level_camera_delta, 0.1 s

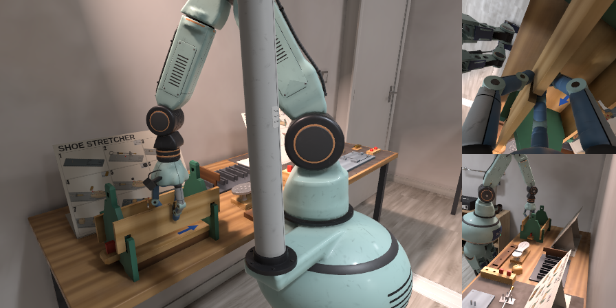R -160 383 698, 0 100 -4, -65 3 76, 3, tips 0 -15 146, 6 5 144, -4 5 145. Base. Camera 510, 0 30 95, 100 1 0

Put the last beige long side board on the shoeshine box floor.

R501511501501500499519t500524486i474484478m525483476 B500500500
